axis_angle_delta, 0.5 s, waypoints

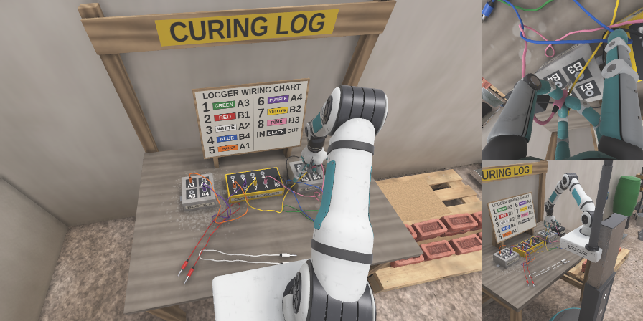R 603 -269 145, 1 -19 -98, 100 7 0, 10, tips 0 -12 133, 100 -32 140, 7 9 131, -8 12 133, -89 -29 145. Base. Camera 20 173 976, 63 -12 -76, -18 -98 0

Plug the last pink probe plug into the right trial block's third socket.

position: 0.1 0.0 -1.2; rotation: 0.94 -0.32 -0.14 0.3; gripper: 0.0; thumb: 0.0 0.5 -0.3; index: 0.0 0.0 0.0; middle: -0.1 -0.1 -0.1; ring: 0.2 -0.4 -0.3; little: -0.1 0.0 0.0
base: 0.0 0.0 0.0
